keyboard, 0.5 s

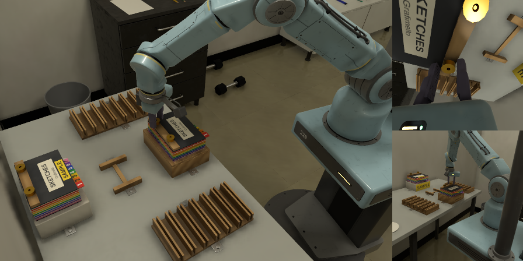R -89 632 721, 0 100 0, -39 0 -92, 31. Base. Camera 1507, 3 67 74, 100 -5 0

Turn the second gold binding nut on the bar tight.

> d14 w3 q60
